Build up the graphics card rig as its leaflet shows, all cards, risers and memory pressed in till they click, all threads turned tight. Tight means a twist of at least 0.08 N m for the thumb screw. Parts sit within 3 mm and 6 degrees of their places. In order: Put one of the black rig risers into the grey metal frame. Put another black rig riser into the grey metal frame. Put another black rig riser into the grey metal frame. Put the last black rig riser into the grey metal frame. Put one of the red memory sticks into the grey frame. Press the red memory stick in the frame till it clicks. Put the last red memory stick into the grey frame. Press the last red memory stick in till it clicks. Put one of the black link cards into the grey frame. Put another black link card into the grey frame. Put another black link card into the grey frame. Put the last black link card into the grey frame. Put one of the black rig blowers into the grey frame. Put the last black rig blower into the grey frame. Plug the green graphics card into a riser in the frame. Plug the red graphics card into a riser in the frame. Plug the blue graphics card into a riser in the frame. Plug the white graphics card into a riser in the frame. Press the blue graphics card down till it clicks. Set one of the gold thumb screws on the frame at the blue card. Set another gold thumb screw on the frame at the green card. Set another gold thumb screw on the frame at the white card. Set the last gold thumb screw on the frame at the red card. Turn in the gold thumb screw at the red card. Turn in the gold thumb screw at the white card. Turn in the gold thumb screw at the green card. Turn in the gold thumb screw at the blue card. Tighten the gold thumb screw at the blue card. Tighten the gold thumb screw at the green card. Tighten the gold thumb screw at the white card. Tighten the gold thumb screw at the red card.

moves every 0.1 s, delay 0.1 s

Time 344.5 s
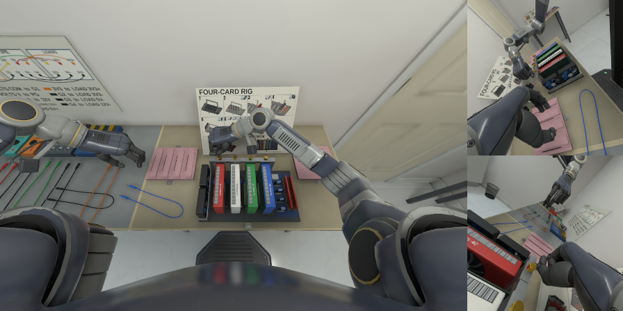C557 R481630338475597500403475500000t535565602i520542563m505540564r490537559l478537555e579605296 L415609314500600500402500483039t515480624i523427625m507426625r490460566l479461559e372553238 E500557

R507499488
R513500491e509501492
R517500492t502499500e511500492
R519499492
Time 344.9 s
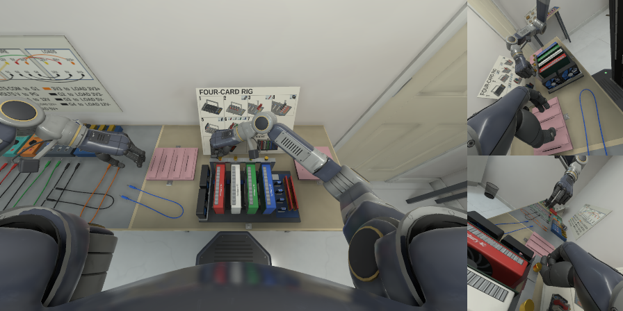C557 R483631335475597500403475501000t532567602i520542563m505540564r490537559l478537555e582606292 L416609313500600500402500483039t515480624i523427625m507426625r490460566l479461559e372553237 E500557

R520499491
R518499493t503499500
R510499501t504499500
R498499509t504499500
